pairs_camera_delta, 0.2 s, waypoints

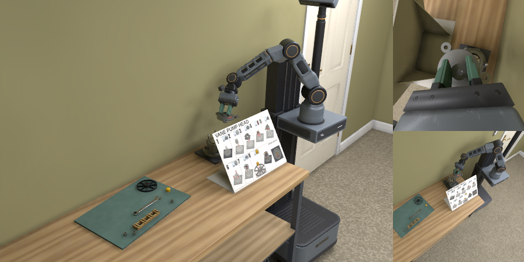R 151 -100 2133, -29 93 -24, -90 -18 40, 31. Base. Camera 1097, -2 -90 -43

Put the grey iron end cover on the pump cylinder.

position x=+4 y=+34 z=+62 rotation rx=+0.4 ry=+2.9 rz=+1.0 grip=-31 | base forward=+0 left=+0 turn_left=+0.0
